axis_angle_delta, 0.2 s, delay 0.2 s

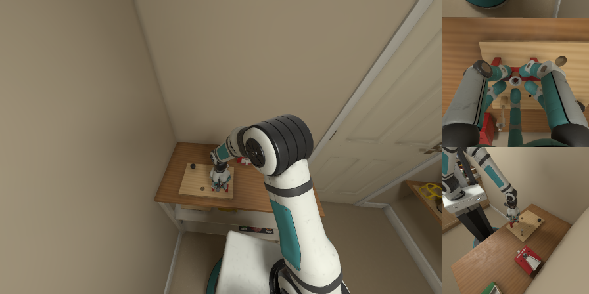R 434 320 107, 0 0 -100, 70 71 0, 31, tips 0 -24 147, 22 -7 146, 14 19 146, -14 19 146, -22 -7 146. Base. Camera 19 209 887, 65 17 -74, 25 -97 0

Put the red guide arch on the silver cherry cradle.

position: 0.1 0.0 -0.6; rotation: 0.55 -0.84 0.04 0.1; gripper: 2.8; thumb: 0.0 0.3 0.0; index: -0.3 0.0 0.0; middle: -0.1 -0.3 0.0; ring: 0.2 -0.2 0.0; little: 0.2 0.1 0.0
base: 0.0 0.0 0.0
